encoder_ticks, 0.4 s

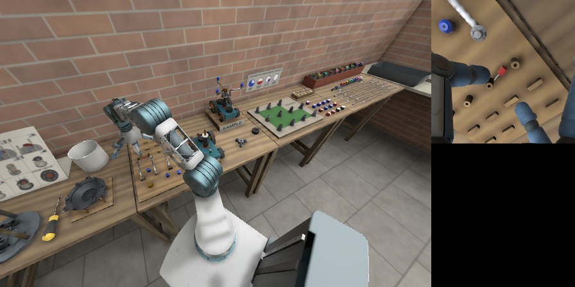R joints 39 -42 40 74 0 67 26, 661 -84 936, 0 0 -100, 92 -39 0, 52, tips 0 -35 151, 124 0 138, 0 36 151, -124 0 138. Torso joints 587. Base. Head -54 46. Camera -13 98 1560, 40 -56 -72, -81 -59 0
2492,1575,2498,2886,2049,2806,2338,52,0,-35,151,124,0,138,0,36,151,-124,0,138,587,0,0,2048,1431,2576

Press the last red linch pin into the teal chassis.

2500,1566,2513,2900,2049,2778,2291,30,0,-24,128,124,0,138,0,23,127,-124,0,138,587,0,0,2048,1432,2576
